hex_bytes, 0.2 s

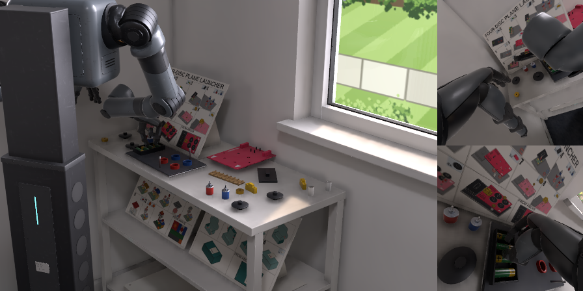R -250 807 2246, 2 100 -2, 97 -1 25, 8, tips 16 29 123, 25 62 124, 6 45 64, -14 43 56. L -495 655 2254, 0 100 -1, -63 0 -77, 96, tips 17 13 122, 29 -106 123, 6 -107 125, -18 -107 121. Base. Camera 849, 0 34 94, 100 0 0

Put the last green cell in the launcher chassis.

7F8807704800800800EC580080D7FE8037EC80E8007FF8367FF7F282D8057FC801800800800000800800800800800800800800800800800800800800800
